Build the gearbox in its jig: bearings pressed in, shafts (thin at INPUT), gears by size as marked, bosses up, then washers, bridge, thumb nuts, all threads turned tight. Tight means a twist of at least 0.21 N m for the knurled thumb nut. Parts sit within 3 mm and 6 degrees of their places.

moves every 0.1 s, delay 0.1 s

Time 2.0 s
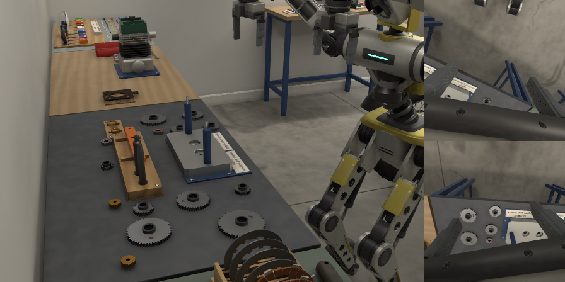C525 R528589637500600500556500417110e563548699 L582587572500600500556500417110e638544528

hold
R500497500 L500497500
R500490500e500491500 L500490500e500491500
R500482500e500482500 L500482500e500482500
R500477500e500477500 L500477500e500477500
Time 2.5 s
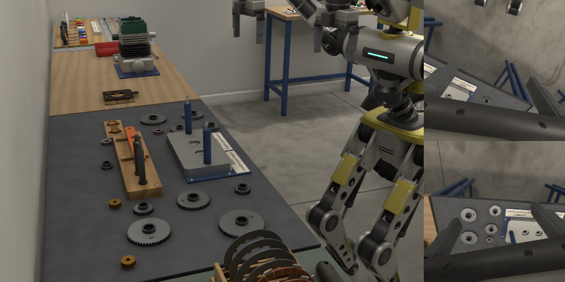C525 R528585637500600500556500417110e563544698 L582582572500600500556500417110e638540528

R500479500e500478500 L500479500e500478500
R500483500e500481501 L500484500e500481499
R500492500 L500492500
hold
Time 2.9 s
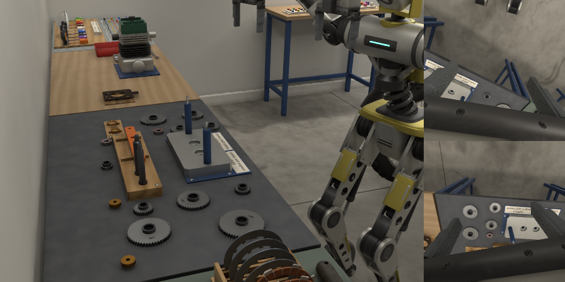C525 R528578637500600500556500417110e563537699 L582576572500600500556500417110e638532528

hold
hold
hold
B502500498
B510500493
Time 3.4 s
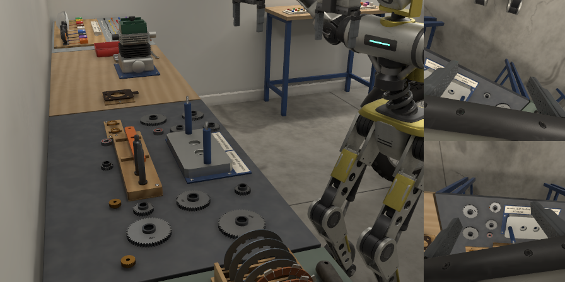C525 R528578637500600500556500417110e563537699 L582576572500600500556500417110e638533528

B523500484
B536499475
B547498467
R499501501 B556498461
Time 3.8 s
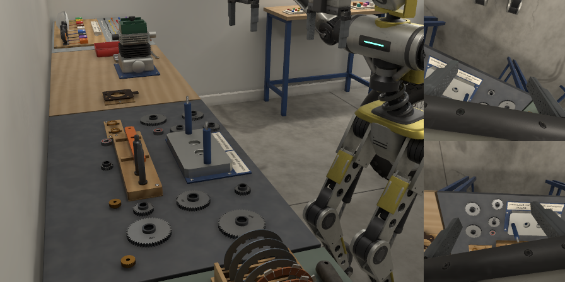C525 R519578638500600500551500414110e556537697 L570576570500600500551500414110e620533522

B562498456
B565498454
B565497454
L500500501 B562497456
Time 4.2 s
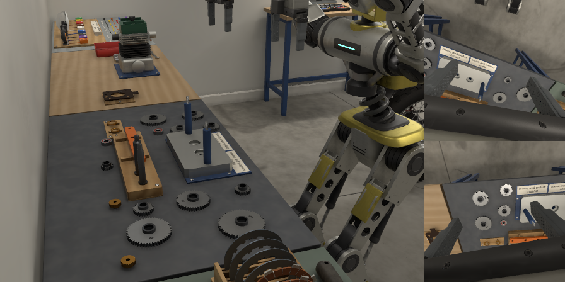C525 R499578642500600500540500408110e543537696 L541576567500600500539500408110e583533513

B557497459
B550498464
B540499471
B529500479
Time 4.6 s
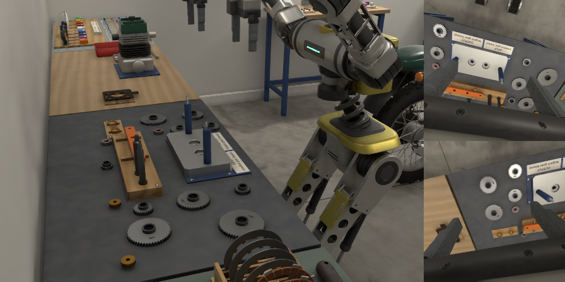C525 R482578647500600500529500404110e533537696 L514576569500600500528500404110e552533510

B516500488
R501499499
hold
hold
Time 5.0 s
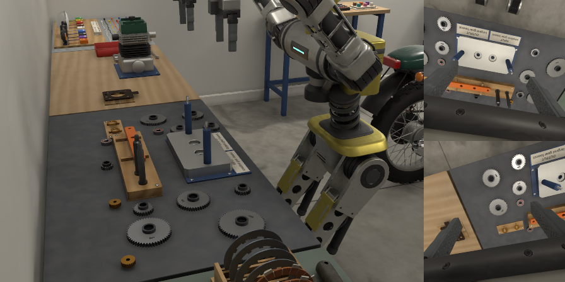C525 R478578649500600500526500403110e531537695 L508576570500600500525500403110e547533510

L500500499
hold
hold
hold
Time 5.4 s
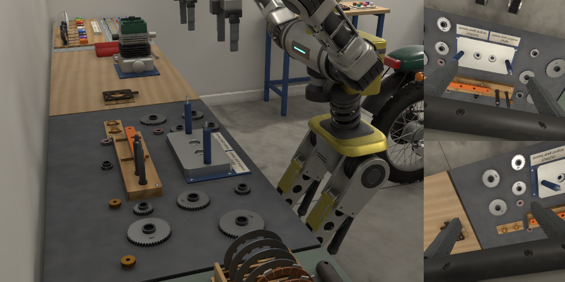C525 R478578649500600500526500403110e531537695 L509576570500600500526500403110e547533510

hold
R500500502500502500500
R499499506500505501500
R499499510499508502500
R499498514499511502500
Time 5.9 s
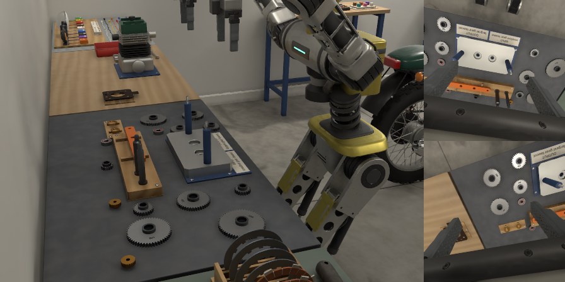C525 R478578651499600500519500402110e532538697 L508576570500600500526500403110e547533510

R499499518499515502500
R499499522499518503500
R499500525498521503500e515507514
R500500527497524503500e516508514
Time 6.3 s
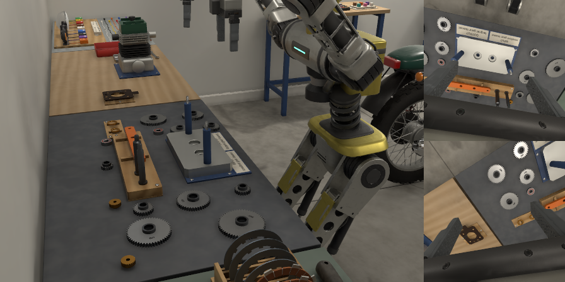C525 R477577660494600498494498400110e537541702 L508576570500600500526500403110e547533510

R500502529496527503500e516512516
R501504530495528503500e516516518
R501507530494530503500e515519518
R501510529493532502500e514522517
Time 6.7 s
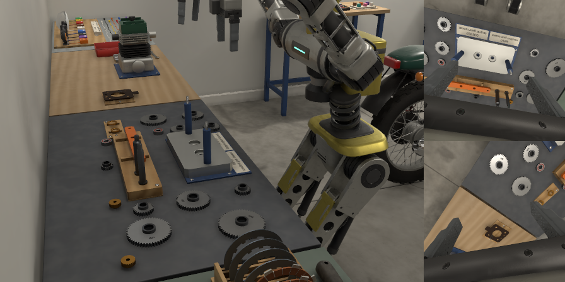C525 R478579672488599494454489412110e544547709 L508576570500600500526500403110e547532510

R501513527492533501500
R501516524492533500500
R500518520491533499500
R497520514490533498500
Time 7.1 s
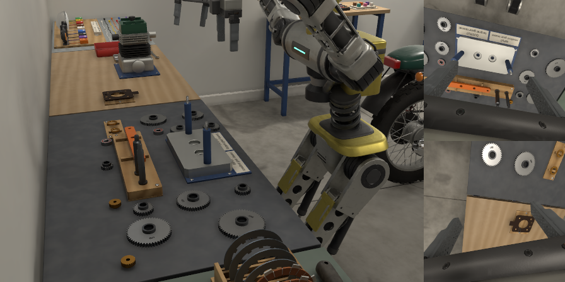C525 R478585683483598488419480445110e548559716 L508576570500600500526500403110e547533510

R495522508490532497500e499530509
R493523502490531497500e495532507
R491522496490530497500e492532505
R489520490490528496500e487530502
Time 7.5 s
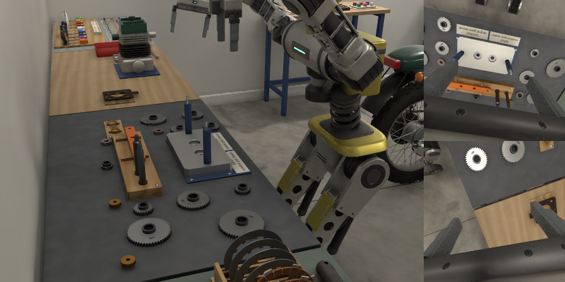C525 R475595684480596481403478491110e547572719 L508576570500600500526500403110e547533510

R487518484491527496500e482527499
R486516478492526496500e479526495
R484512474492524496500e476522493 Le500500500
R484507470493523497500e474517491
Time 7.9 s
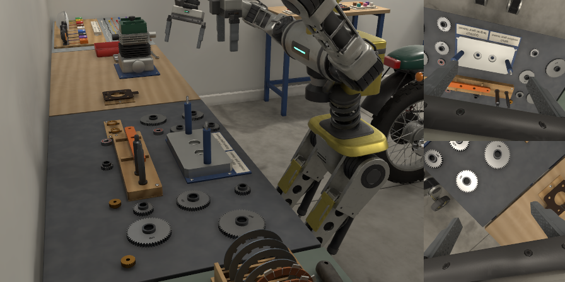C525 R469602676478595477405486529110e538583718 L508576570500600500526500403110e547533510

R483502466494522498500e472511488 Le501499500
R484500464495521499500e472507487
R484495465496521500500e472502485
R484493464496521500500e472498484
